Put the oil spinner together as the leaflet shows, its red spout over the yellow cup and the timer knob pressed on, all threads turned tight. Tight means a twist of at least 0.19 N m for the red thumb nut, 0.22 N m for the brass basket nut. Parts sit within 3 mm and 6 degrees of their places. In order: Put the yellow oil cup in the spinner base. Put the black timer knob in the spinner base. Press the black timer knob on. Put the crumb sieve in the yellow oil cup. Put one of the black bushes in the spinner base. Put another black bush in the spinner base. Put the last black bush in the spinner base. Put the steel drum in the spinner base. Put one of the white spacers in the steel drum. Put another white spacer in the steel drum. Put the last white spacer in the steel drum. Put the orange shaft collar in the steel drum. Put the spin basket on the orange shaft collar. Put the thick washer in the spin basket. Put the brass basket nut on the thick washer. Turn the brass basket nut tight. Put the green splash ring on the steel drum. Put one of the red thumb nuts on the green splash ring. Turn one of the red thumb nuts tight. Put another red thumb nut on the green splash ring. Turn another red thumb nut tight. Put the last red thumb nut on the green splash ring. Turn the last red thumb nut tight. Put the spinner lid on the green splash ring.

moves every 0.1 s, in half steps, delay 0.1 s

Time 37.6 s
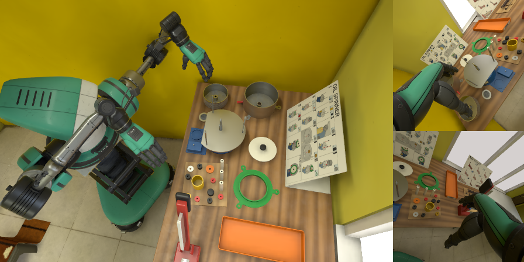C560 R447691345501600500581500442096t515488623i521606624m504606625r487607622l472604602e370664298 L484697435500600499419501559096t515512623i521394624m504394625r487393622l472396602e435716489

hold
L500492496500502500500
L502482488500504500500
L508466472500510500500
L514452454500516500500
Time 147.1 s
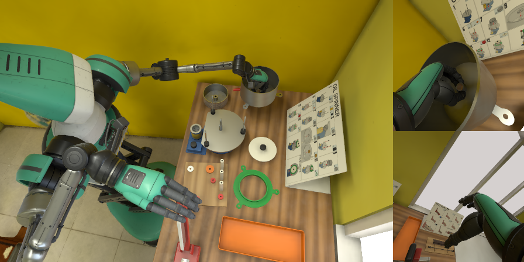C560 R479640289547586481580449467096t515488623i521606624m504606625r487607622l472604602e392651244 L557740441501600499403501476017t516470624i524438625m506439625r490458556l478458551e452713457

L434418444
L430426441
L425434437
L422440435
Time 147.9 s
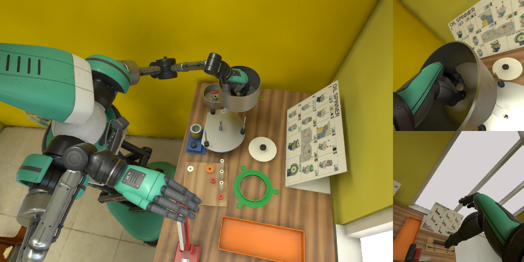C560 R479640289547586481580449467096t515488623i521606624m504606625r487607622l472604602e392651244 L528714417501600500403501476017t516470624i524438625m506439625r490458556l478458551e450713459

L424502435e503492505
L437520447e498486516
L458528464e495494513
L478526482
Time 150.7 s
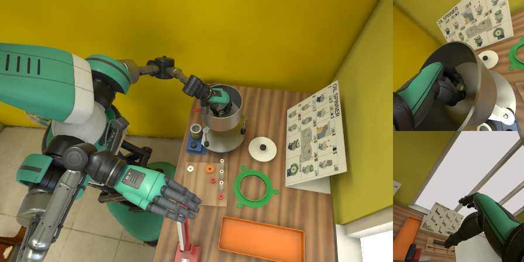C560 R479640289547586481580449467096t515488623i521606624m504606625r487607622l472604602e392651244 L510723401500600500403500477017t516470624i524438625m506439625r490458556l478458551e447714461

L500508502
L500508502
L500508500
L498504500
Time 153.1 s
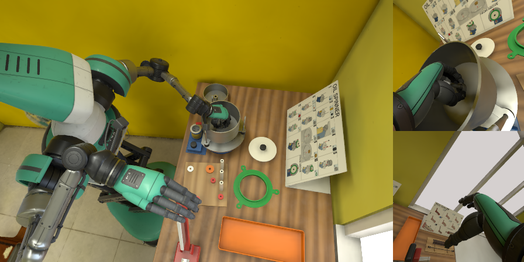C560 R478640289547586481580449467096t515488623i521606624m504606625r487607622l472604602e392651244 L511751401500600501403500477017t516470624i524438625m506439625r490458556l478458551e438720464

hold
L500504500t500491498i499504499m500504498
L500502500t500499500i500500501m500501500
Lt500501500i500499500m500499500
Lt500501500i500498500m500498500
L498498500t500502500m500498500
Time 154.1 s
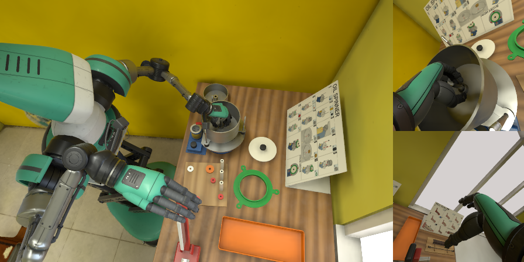C560 R479640289547586481580449467096t515488623i521606624m504606625r487607622l472604602e392651244 L510747401500600501403500477031t515477624i524430626m506430626r490458558l478459552e438720464

L500412500r500501505l500501503
L500410500r500500504l500500502
L500412500r500499503
L500426500r500500502l501500502
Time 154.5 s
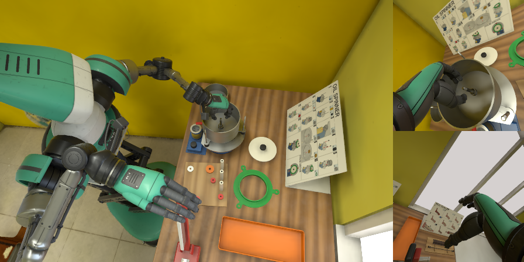C560 R479640289547586481580449467096t515488623i521606624m504606625r487607622l472604602e392651244 L510729401500600501403500477035t515478624i523428626m506428626r490460564l478460556e444716463

L500446500r500500502
L500472500l500500502
hold
hold
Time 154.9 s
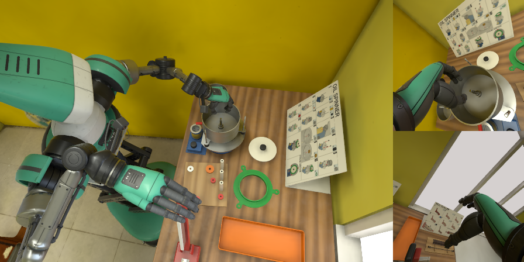C560 R479640289547586481580449467096t515488623i521606624m504606625r487607622l472604602e392651244 L510720401500600501403500477035t515478624i523428626m506428626r490460566l478460559e448714460

Ll501501501
hold
Lt499501500i500498500m500501499
Lt499508502i499490502m499509494
Lt500520501i496478501m499524477
Lt500528499i494473499m499525463
Lt500525497i496478497m499515463
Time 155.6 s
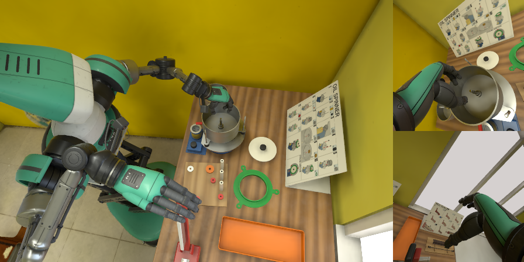C560 R479640289547586481580449467096t515488623i521606624m504606625r487607622l472604602e392651244 L510720401500600501403500477044t515487626i522417628m507440616r490460566l479461560e448714460

Lt500515497m500506477
Li498495498
Li497498499m501501494
Lm501500495
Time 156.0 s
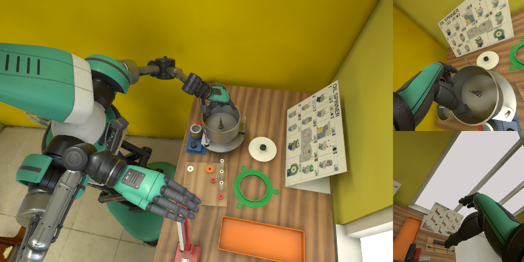C560 R479640289547586481580449467096t515488623i521606624m504606625r487607622l472604602e392651244 L510720401500600501403500477071t515511623i518395624m505457579r490460566l479461560e448714460

hold
hold
L499490487498498500500t500489502i500505502e510496494
L497484470497494497500t500484502i500511502
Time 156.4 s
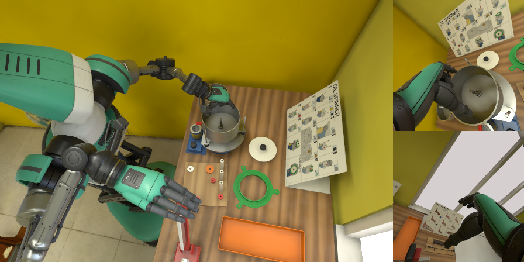C560 R479640289547586481580449467096t515488623i521606624m504606625r487607622l472604602e392651244 L510720401500600501403500477071t515512623i515394624m506457574r490460566l479461560e448714460

L496482443493490496500t500485501i500511501
L496488418489486495500t500489500i500511500e539502438
L495502400486482497500t500490500i500511500e542494434
L494520395487482495500t500488500i500512500e537492437
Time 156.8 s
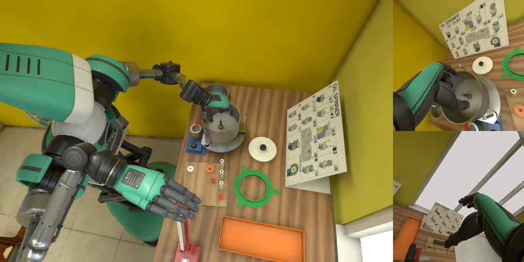C560 R479640289547586481580449467096t515488623i521606624m504606625r487607622l472604602e392651244 L510717388503600495405501470046t515494625i515409625m506457574r490460566l479461560e454714452

L493544399485482494500t500488500i500512500e520510437
L494562410485482494500t500490500i500512500e505528439
L495580424485480494500t500492500i499512500e488540449
L495592441485482494500i500508500e478544463
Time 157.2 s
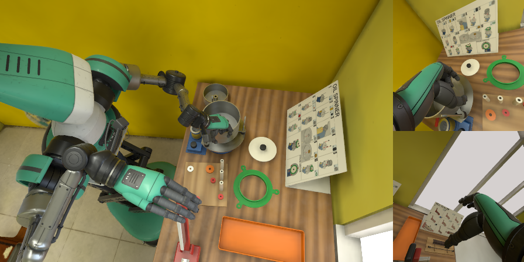C560 R479640289547586481580449467096t515488623i521606624m504606625r487607622l472604602e392651244 L509727368508599487410501457024t515480625i515425626m506457574r490460566l479461560e459715439

L494598457487482495500t500496499i500506499m500500499r500500499l500500499e471544482
L496596474487484495500t500499500i500502500m500499500r500501500l500499500
L499572487491488496500t500498500i500503500r500501500
L499548496495494497500t501492498i501509498m500500499r500500499l500500499
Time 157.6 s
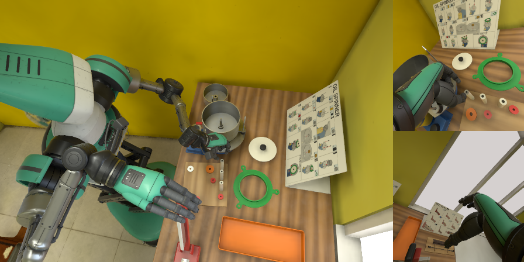C560 R479640288547586481580449467096t515488623i521606624m504606625r487607622l472604602e392651244 L509746360513597479416500446017t515476624i515431625m506456574r490460566l479461559e455724434

L498522500t500498500i500501500m500500501r500499500l500501500
Lt500493499i500506499m500500499r500499499l500500499
Lt499502501i499497501m500500501r500500501l500500501
hold
hold
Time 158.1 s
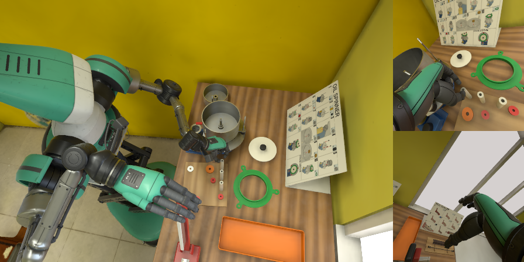C560 R479640289547586481580449467096t515488623i521606624m504606625r487607622l472604602e392651244 L509750359515596478417500445008t515470624i515437625m506456573r490460565l479461559e452726434

L500508500t500502500
L500518500i500499500
L500530500500498502500
L500534500
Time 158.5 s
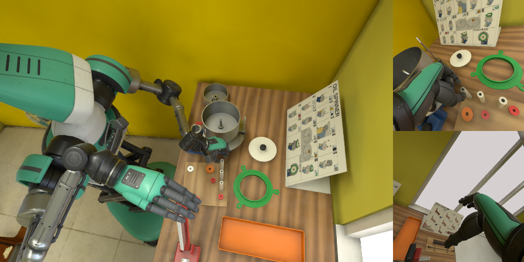C560 R479640289547586481580449467096t515488623i521606624m504606625r487607622l472604602e392651244 L509752359515597478417500445013t515473624i515434625m506456574r490460566l478461560e452727434

L500532500
L500524502
hold
L498504501
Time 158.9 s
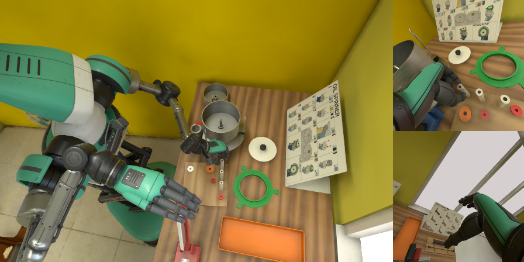C560 R479640289547586481580449467096t515488623i521606624m504606625r487607622l472604602e392651244 L509758359514597478417499444013t515473624i515434625m506456574r490460566l478461560e450729434

L500500500
hold
L500500500
Lt500495500i500504500
hold
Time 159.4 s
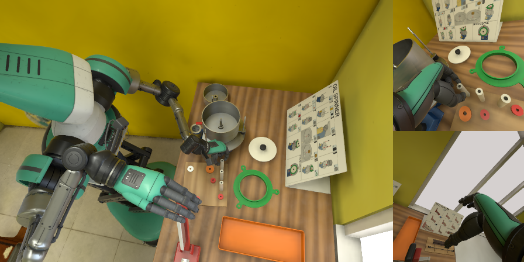C560 R479640289547586481580449467096t515488623i521606624m504606625r487607622l472604602e392651244 L509759359514597478417499444013t515473624i515434625m506456574r490460566l478461560e450729435

Lt500495500i500504500
Lt500496500i500505500
Lt500496500
Lt500496500i500505500
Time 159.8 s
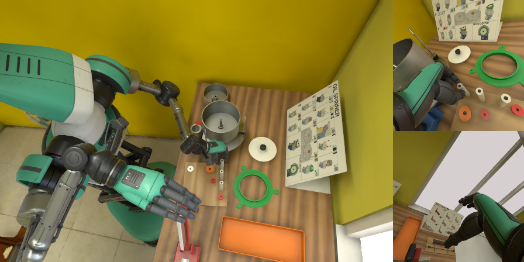C560 R479640289547586481580449467096t515488623i521606624m504606625r487607622l472604602e392651244 L509759359514597478417499444005t515467624i515439626m506456574r490460566l478461560e450729435

Lt501497499i501503499m500500499r500500499
Lt501493497i501508497m500500497r500500497l501500498
Lt501490496i502510496
Lm500500497r500500497l501500497
L500494500t501489497m500500497r500500497l501500497
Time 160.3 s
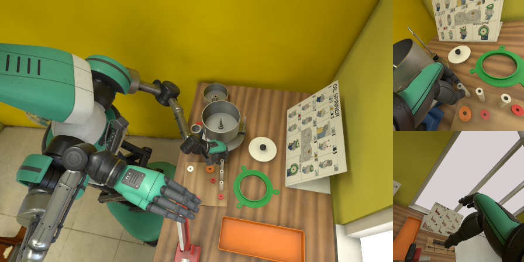C560 R479640289547586481580449467096t515488623i521606624m504606625r487607622l472604602e392651244 L509759360514597478417500444003t515467624i516441625m506456572r490460564l479461558e450729435

L500484500i501510497m500500497r500500497
L500474500m500500497r500500497l500500498
L500466500m500500497r500500497l500500498e512488501
L500466500t501489497m500500497l500500498
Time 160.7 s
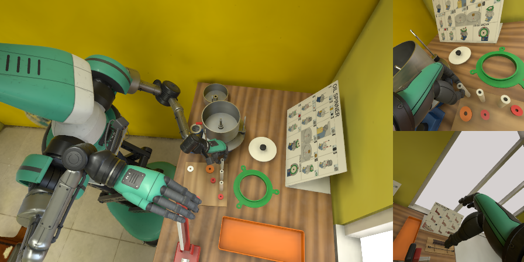C560 R479640289547586481580449467096t515488623i521606624m504606625r487607622l472604602e392651244 L509756360514597478417500444003t515466624i516441625m507456569r490460560l479461555e450728434

L500468500m500500497r500499498l500499498
L498480500
L500488500m500500497r499499499l500499498
hold
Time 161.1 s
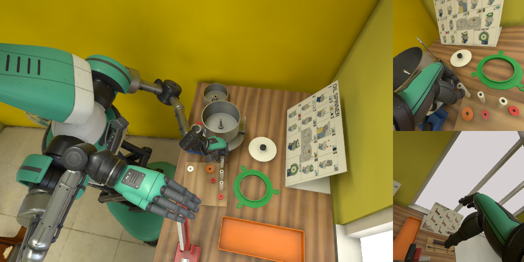C560 R479640289547586481580449467096t515488623i521606624m504606625r487607622l472604602e392651244 L509750360514597478417500444003t515466624i516440625m507456565r491460558l479460553e452726434

Lm500499498r500499499l500499499
L500500500
hold
L500492500500506500500i502511496r499499499
L500482502500512500500
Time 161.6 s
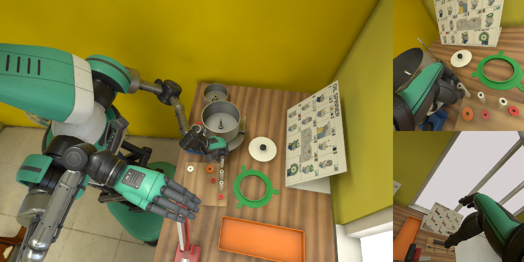C560 R479640289547586481580449467096t515488623i521606624m504606625r487607622l472604602e392651244 L509750360514597478417500444003t515466624i516440625m507455562r490459557l478459551e452726434

L501468502500522500500
L503456505498530500500
L505448505498536500500
L504446507500538500500
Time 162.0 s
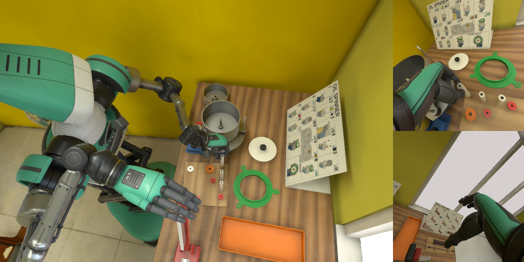C560 R479640289547586481580449467096t515488623i521606624m504606625r487607622l472604602e392651244 L509744360511596476410500456003t515466624i516441625m507455562r490458556l478459551e453724438

L506444508500538500500
L508444508498538500500e509468535
L510446511498538500500
L511446513500538500500
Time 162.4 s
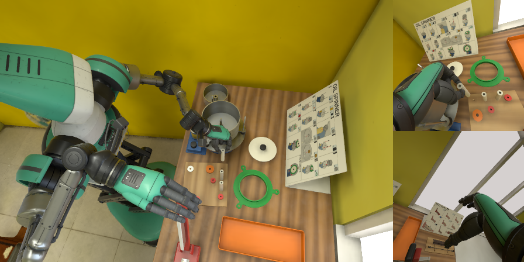C560 R479640289547586481580449467096t515488623i521606624m504606625r487607622l472604602e392651244 L510733361505596474402500481003t515466624i516441625m507455562r490458556l478459551e455719445

L513448514500538500500
L514448516498538500500
L516450519498538500500
L517450521500538500500
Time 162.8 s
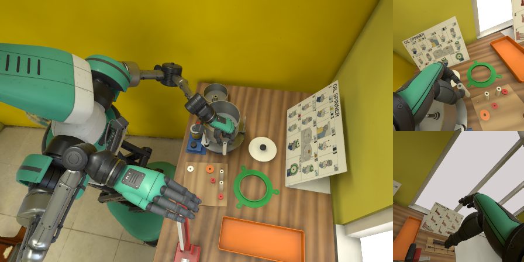C560 R479640289547586481580449467096t515488623i521606624m504606625r487607622l472604602e392651244 L512723364498596473400500508003t515466624i516441625m507455562r490458556l478459551e456713450

L521452524500538500500
L521454524498538500500
L522456526498538500500
L524458529498538500500
